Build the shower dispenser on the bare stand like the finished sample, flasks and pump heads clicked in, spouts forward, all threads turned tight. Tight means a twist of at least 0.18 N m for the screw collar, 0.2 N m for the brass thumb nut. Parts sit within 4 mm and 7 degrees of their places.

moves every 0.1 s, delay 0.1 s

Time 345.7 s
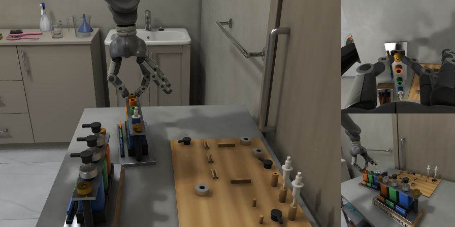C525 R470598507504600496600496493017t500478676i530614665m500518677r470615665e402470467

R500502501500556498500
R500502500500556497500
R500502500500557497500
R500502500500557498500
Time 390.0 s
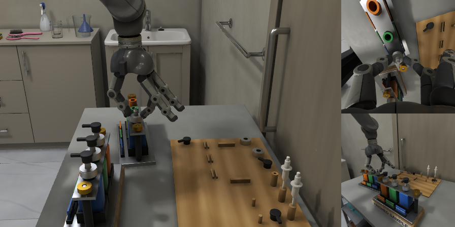C525 R477596465504600499596496472024t500474675i530616664m500522677r470613667e402462454

R500496500500464500500t500495500i500505496m500507500r500504497
R501500499500456500500t500495501i500506495m500506501r500507494
R500500499500455500500i500506495r500506495e505498488
R499500500500455500500i500503497r500505496
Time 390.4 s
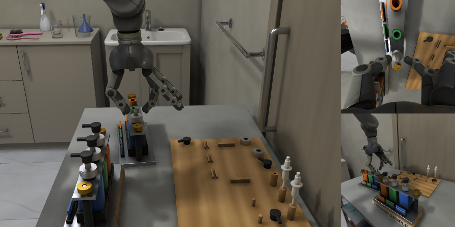C525 R477594465504600500598496518033t500471675i530621661m500527677r470616665e402459448

R499500501500455500500i500503497m500501500r500505496
R501500499500455501500t500499500m500501500
R501501499500458501500i500504496r500505495
R500507500500475500500r500504496
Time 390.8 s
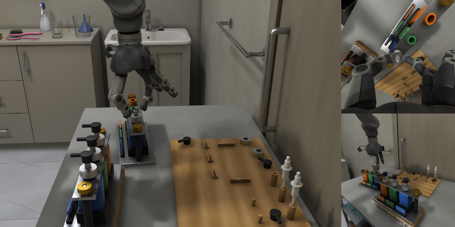C525 R477594465502600503564497577037t500469676i530621660m500529678r470620661e405459442

R500514501500492500500r500504496
R500514501i500503497
R500510500
hold
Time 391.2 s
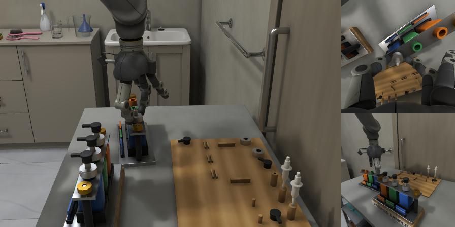C525 R477599466501600503545497589038t500468676i530621660m500529678r470621661e409461441

Ri500503497
R500500499
hold
Ri500503497
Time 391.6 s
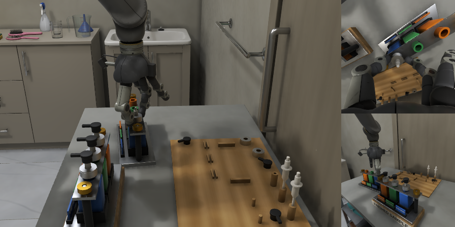C525 R477600465501600503545497589038t500468676i530619662m500529678r470621660e409461442

hold
R500500500500506500500t500505500i500506495m500495500r500504496
R500500500500518500500
R499500500500519500500t500505500m500495500
R499500501500509500500t500500499m500495500
